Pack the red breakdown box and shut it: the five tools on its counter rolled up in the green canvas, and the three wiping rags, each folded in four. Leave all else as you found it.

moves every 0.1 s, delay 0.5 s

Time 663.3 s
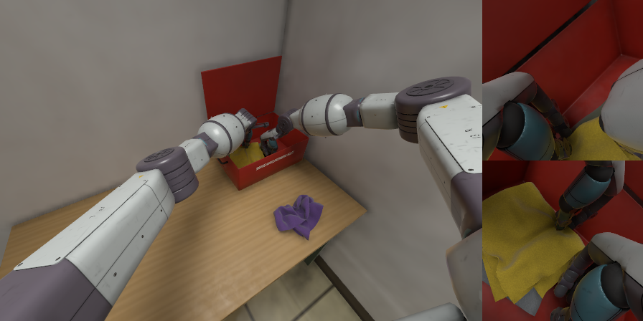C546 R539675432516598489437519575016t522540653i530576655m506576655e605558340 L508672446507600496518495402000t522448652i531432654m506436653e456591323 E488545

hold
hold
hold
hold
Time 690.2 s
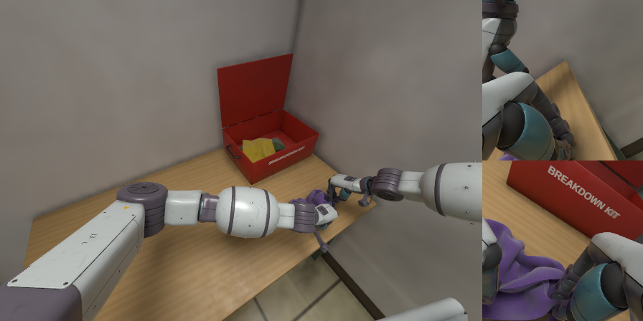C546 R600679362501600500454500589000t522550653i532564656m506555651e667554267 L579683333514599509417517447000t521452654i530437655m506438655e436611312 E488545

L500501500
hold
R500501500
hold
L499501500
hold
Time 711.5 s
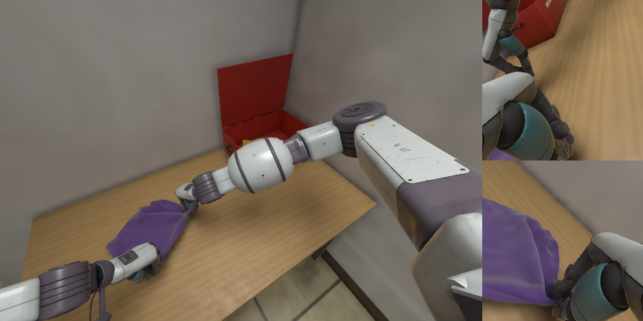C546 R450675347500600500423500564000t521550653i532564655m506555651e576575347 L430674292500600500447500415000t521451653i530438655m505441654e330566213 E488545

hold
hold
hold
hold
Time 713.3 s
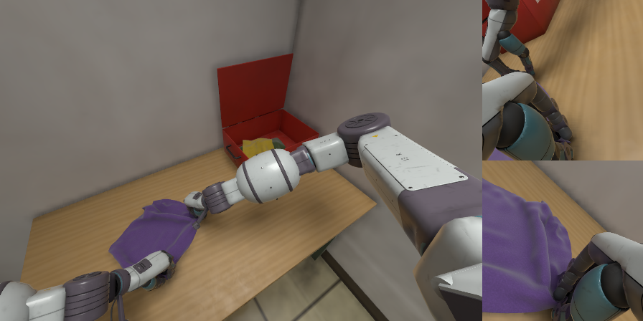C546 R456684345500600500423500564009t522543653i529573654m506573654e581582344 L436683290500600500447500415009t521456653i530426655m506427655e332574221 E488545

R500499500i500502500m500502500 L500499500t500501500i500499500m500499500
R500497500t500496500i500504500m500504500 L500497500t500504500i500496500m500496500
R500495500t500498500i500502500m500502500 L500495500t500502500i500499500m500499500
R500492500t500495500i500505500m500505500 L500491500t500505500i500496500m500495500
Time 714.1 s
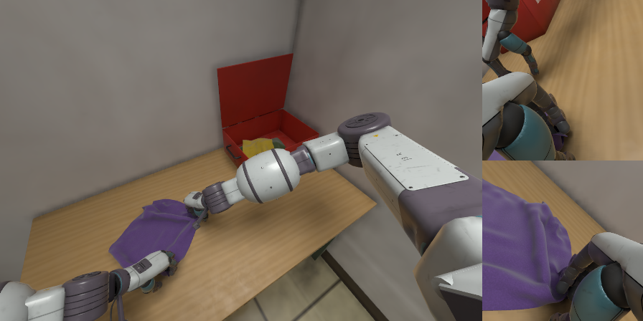C546 R456684345500600500423500564031t521532653i530584654m506584654e581582344 L436682290500600500447500415029t521467653i530417654m506417655e332573220 E488545

R510467500t500495500i500505500m500505500 L492469498t501507500i500493500m500493500
R512465500 L487465497500498500500m500494500
R512466500 L486470498499497500500t500504500
R508477500 L491483500
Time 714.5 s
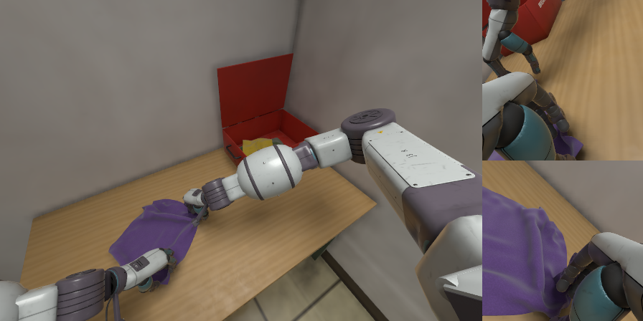C546 R456678345500600500423500564039t521528653i530588654m506588654e583579344 L436677290500600500447501415036t521470653i530414655m506414655e331571219 E488545

Re503490501 L497495501
hold
hold
hold
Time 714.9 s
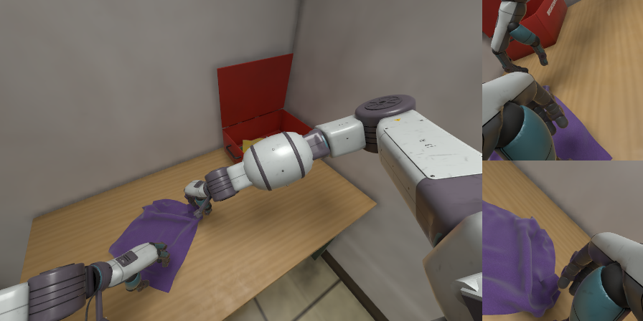C546 R460665345500600500423500564049t521523653i530593654m506593654e588570344 L432664289500600501449501414049t522476653i530407655m506407655e329564211 E488545

R499500501501499500500t501502500 L500500500500503500500i500501500
R498501503501499501500t501503500i500499500m500499500 L500501500500508500500t500499500m500501500
R496503506501499502500t500501500i500501500m500501500 L500503501500513500500
R495505508501498502500t500506500i500497500m500499500 L500503501500516500500i500501500
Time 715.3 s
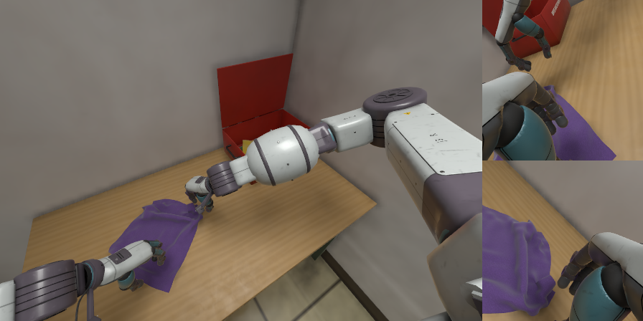C546 R462661345500600500423500564050t521523653i530593654m506594654e590566344 L430662289500600500450500414050t522477653i530407655m506407655e329561207 E488545

R494505509502498502500t500500501i500499500 L500504501500517500500
R495505509502498503500t500503500i500496500m500496500 L500504501500517500500t500499500i500501500m500501500
R495505508502498503500t500503500i500496500m500496500 L500504501500517500500
R495505508502498503500t500505499i500496500m500496500 L500504501500517500500i500501500
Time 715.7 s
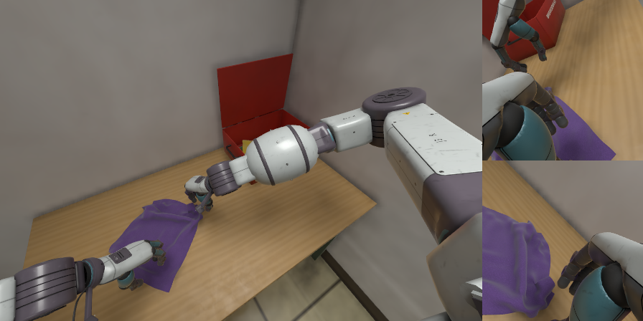C546 R461662346499600501423499563047t521525653i530593654m506593654e590566345 L430662289500600500444500417049t522477653i530407655m506407655e329561208 E488545

R495505507502498503500t500504500i500496500m500496500 L500505501500518500500
R495506507502498503500t500503500i500496500m500496500 L499506501500518500500e500497516
R495506507502498503500t500502500i500496500m500496500 L499505501500518500500e500496517
R495506507502498503500t500503500i500496500m500496500 L500505501500517500500
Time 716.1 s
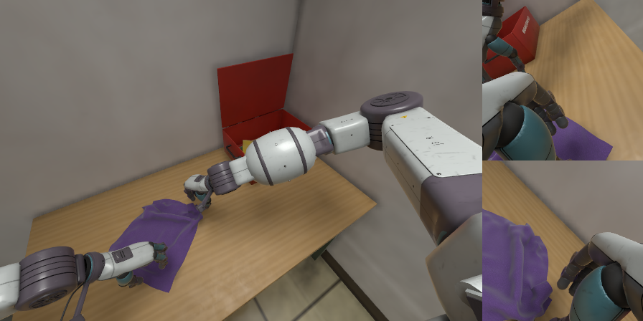C546 R459664350496600503421495561042t521528653i530590654m506591654e590568344 L430663289500600500426500433047t522476653i530408655m506408655e329560210 E488545

R496506506502499503500i500497500m500496500 L500506500500517500500t500499500m500501500
R496507505502499503500t500505499i500497499m500499500 L500506500500517499500
R496507506502498503500t501514497i500491498m500496499e499506499 L500506500499518499500
R495507506502498502500t500501500i500498500m500498500e498506499 L500507500499518500500
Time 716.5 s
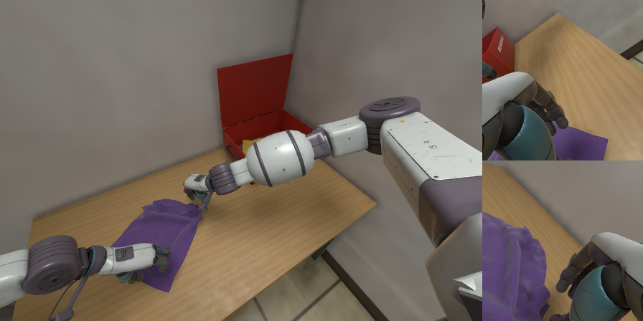C546 R457666353492600505420491559032t522532653i530584654m506586654e590571344 L430665289500600501412500453046t522476653i530409654m506409655e329559214 E488545

R495507506502498502500t500498501i500502501m500500501e499508498 L500508500500518500500
R495508505502498503500t500503500i500499500m500498500e501511497 L500508500500518500500
R496508505502498503500t499498501i500501501m500499500 L500508500500517500500i500501500
R497509504502498503500t499501501i500497501m500496500 L500508500499517500500
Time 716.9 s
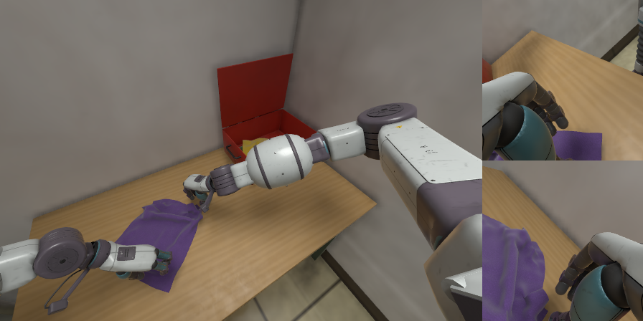C546 R455668355489599508419486557024t522537653i530580654m506582654e590574343 L430668289501600501403501476045t522475653i530409654m506409655e329559220 E488545

R496509504502498503500t500502500i500499500m500499500 L500509500499517500500
R497510504502499503500t501512497i500493498m500496499 L500509500500517500500e505504523
R497507504501499503500t500501500i500499500m500498500 L500508500500515500500
R498506502501499502500t500501500i500499500m500499500 L500505500500511500500
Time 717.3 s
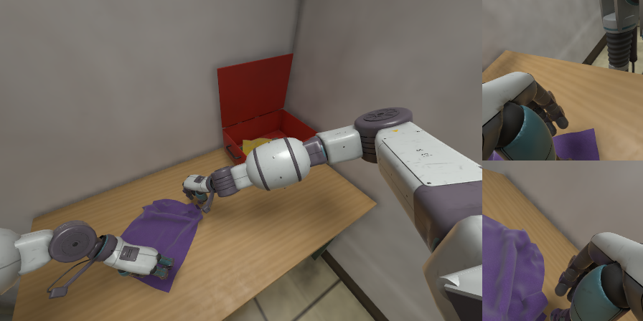C546 R453671358485598510418482554017t522541652i530577654m506580654e590577342 L431671289501600501400501501045t522475653i530409654m506410655e330560228 E488545

R498502502t500504499i500496499m500498500 L500503500499506500500
Rt500496501i500501501m500499501 L500501499
Ri500502501
hold
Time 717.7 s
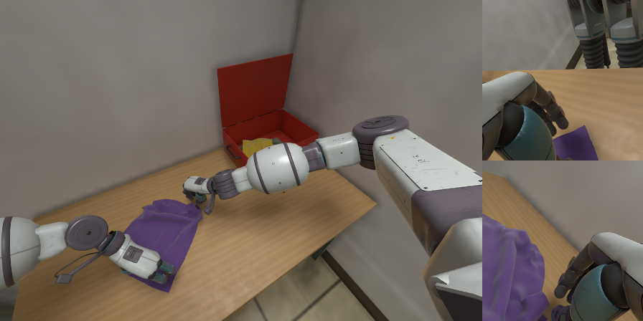C546 R451675359481597512417478552008t522546652i529574654m506577654e590582341 L430674289502600501403502524044t522475653i530410654m506410655e332562236 E488545

hold
R499503501501500501500 L501504500
R498506502501500503500t500501500i500499500 L501508500
R497511502502500504500 L500513500
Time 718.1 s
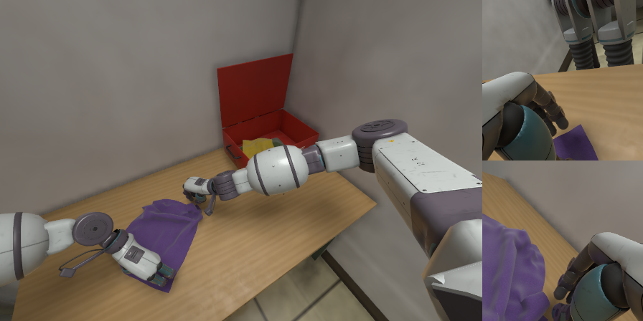C546 R450676360480597513417476551009t522545652i529573654m506575655e590584340 L430675289502600500405502532044t522475653i530410654m506410655e333563240 E488545

R496512502503500505500 L500514500
R496513501503500504500 L501515500
R497513500502500504500e502519491 L501514500
R498510500e501513493 L500510500
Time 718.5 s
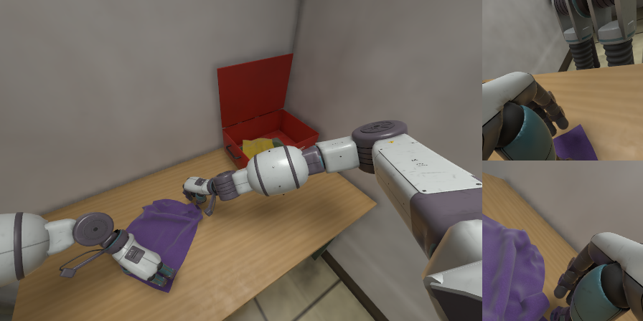C546 R450676360479597513417475551014t522541653i530575655m506575655e590584340 L431676289502600500405502531044t522475653i530410654m506410655e333563240 E488545

R499509499501500502500e501511494 L499508500
R499507499501500501500e501509495 L500506500
R500506499 L500506500
R500505500 L500504500
